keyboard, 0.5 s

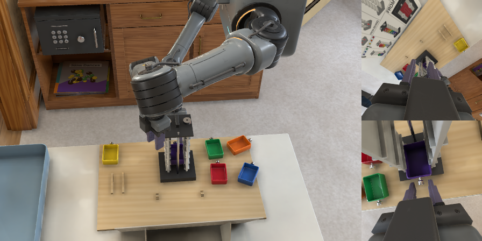R -4 1392 1245, 5 87 -50, -100 1 -9, 34. L -64 1150 1027, 0 100 0, -63 0 78, 32. Base. Camera 1449, 1 72 70, 100 -1 0

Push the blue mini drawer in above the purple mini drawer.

R> d3 s27
